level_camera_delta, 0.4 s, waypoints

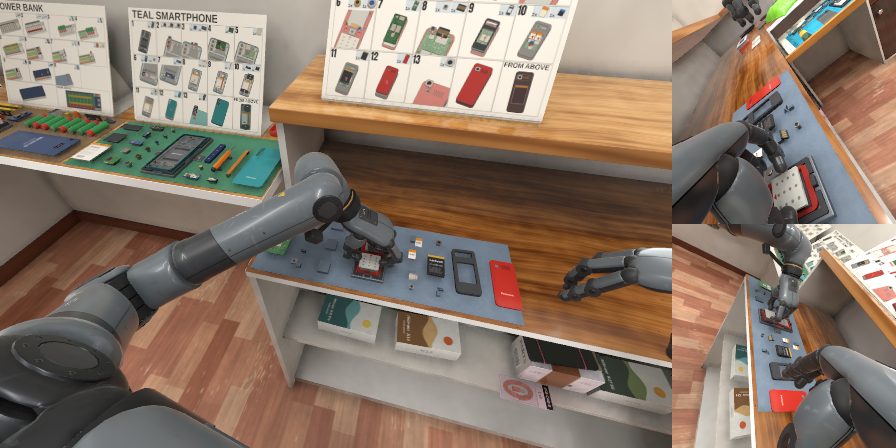R 372 363 186, 1 100 -1, -67 1 75, 96, tips 17 -13 122, 29 106 123, 6 107 125, -18 107 121. L 72 487 377, 0 100 5, -100 -1 9, 20, tips 17 -20 108, 26 -70 109, 6 -44 68, -13 -42 61. Base. Camera 507, 0 71 70, 100 0 0

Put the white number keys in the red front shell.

R500500500t500500500i500500500m500500500r500500500 L500503500500500500485t500497499i500503499m500500500r500500500 B500500500
